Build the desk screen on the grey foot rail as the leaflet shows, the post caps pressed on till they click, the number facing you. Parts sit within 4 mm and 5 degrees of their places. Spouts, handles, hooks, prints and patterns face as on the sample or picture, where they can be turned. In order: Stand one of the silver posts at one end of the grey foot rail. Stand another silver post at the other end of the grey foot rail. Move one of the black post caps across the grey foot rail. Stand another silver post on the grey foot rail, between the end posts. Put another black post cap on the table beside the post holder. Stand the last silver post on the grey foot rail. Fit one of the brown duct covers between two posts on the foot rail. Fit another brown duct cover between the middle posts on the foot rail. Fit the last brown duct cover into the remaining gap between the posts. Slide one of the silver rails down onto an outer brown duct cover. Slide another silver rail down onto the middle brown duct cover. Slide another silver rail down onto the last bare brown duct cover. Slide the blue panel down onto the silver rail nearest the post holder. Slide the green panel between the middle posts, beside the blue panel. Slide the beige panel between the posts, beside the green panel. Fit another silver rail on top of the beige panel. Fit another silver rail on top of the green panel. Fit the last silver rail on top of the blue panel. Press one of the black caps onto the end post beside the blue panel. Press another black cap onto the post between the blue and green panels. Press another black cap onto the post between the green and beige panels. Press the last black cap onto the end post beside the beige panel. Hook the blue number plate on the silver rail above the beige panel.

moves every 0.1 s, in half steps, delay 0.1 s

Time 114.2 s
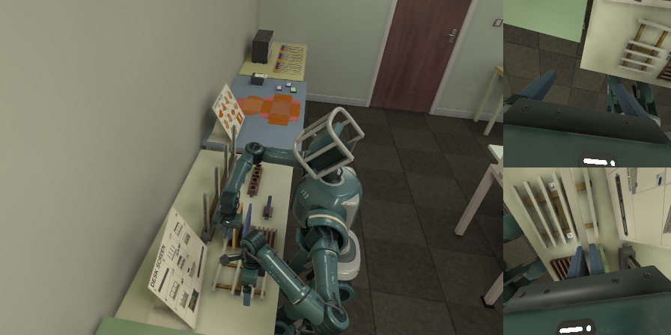C535 R486781523499600500401499516011e512719591 L510746431500600500516500599110e566724392

R476436584
R475446592
R472454595
R471462598
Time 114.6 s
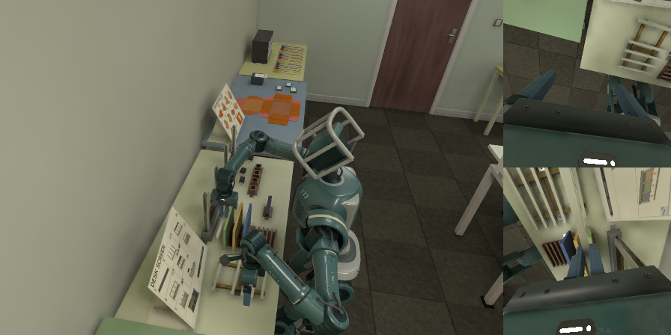C535 R481768542499600500401499516011e516712606 L510746431500600500516500599110e566724392

R470466600
R471468602e531484556
R470468600
R470470600
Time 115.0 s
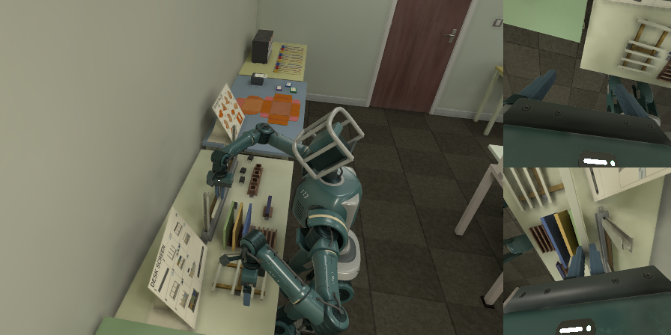C535 R475760564499600500401499516011e523709619 L510746431500600500516500599110e566724392

R470472600
R469474603
R472480600
R475490587
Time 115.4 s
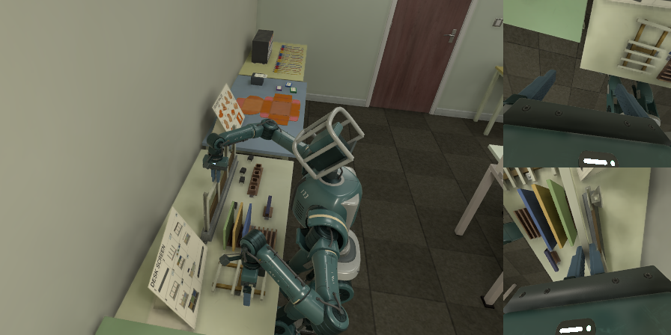C535 R469754586500600500401500516011e529708628 L510746431500600500516500599110e566724392

R479500572
R486512549
R492518526
R496512511
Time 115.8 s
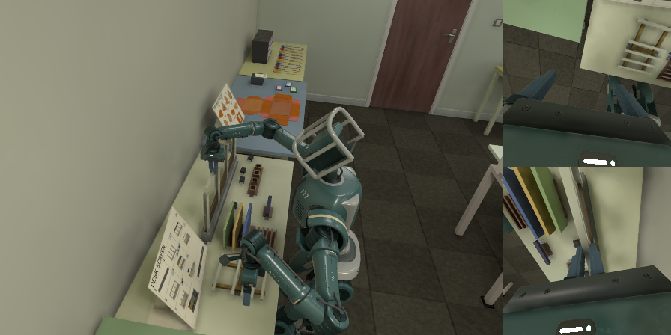C535 R465755599500600500401500516011e532709632 L510746431500600500516500599110e566724392

hold
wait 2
R501502497
R501506497
R501510497
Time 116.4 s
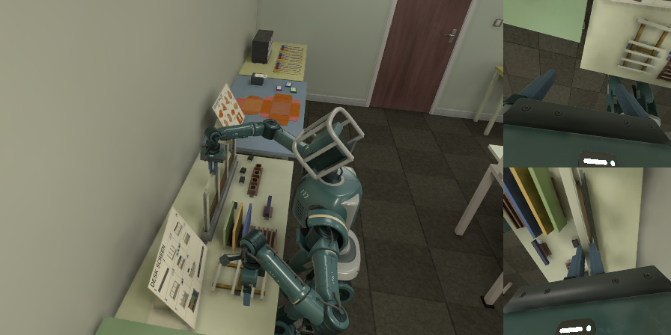C535 R465756600500600501401499516011e532710632 L510746431500600500516500599110e566724392

R500510500
R500510500
R500510500
R500512500
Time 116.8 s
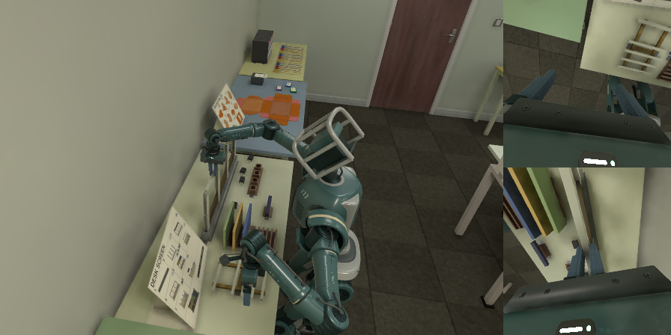C535 R465758600500600500401500516011e532711633 L510746431500600500516500599110e566724392

R500510500
R500506500
hold
hold
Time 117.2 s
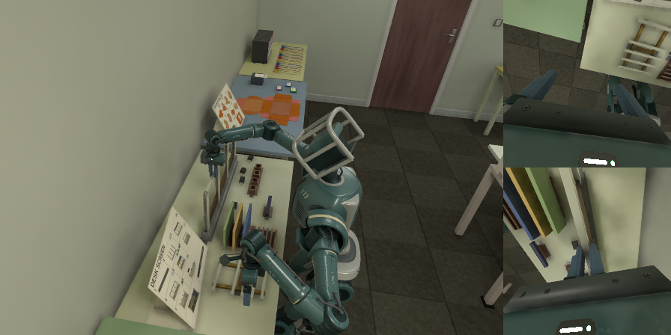C535 R465760600500600501401499516011e532711633 L510746431500600500516500599110e566724392

R500520500
R500542500
R500564500
R500576500
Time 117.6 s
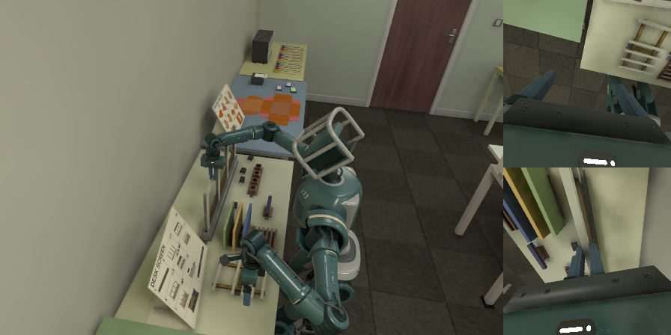C535 R464766600499600501401499516011e532714633 L510746431500600500516500599110e566724392

R500582500e496528500
R500582500
R500582500
R500582500
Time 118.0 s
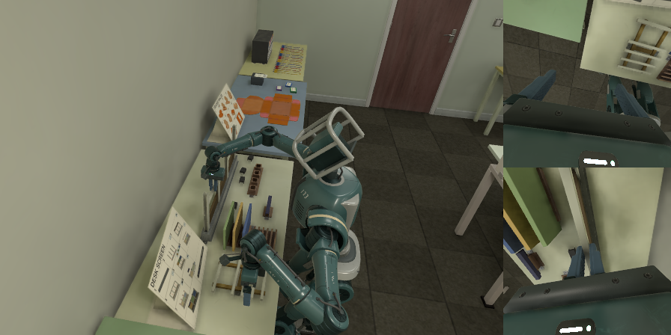C535 R464784600500600501401500516011e531720633 L510746431500600500516500599110e566724392

R500574500
R500564500
R500546500
R500532500
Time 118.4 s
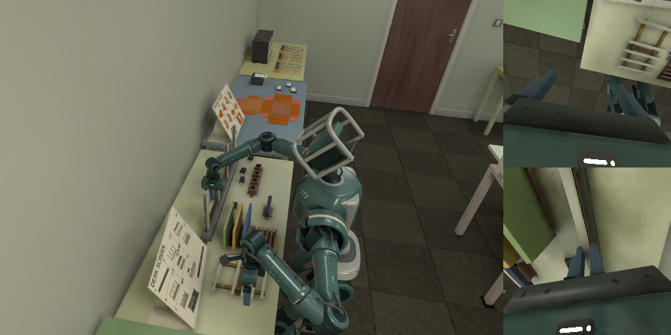C535 R464800600500600501401500516011e530728632 L510746431500600500516500599110e566724392

R500514500
R500504500
hold
hold
R500500500
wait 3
R500500500500500500514
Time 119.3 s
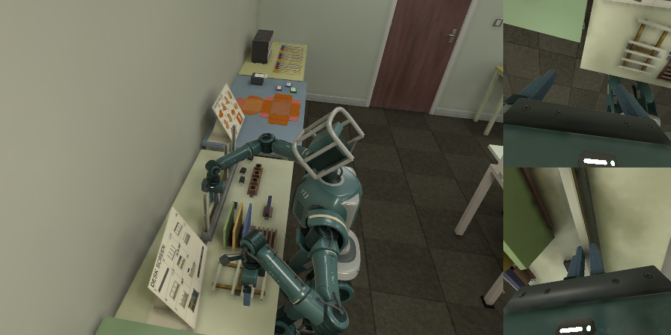C535 R464802600500600501401499516011e530730632 L510746431500600500516500599110e566724392

hold
hold
hold
hold
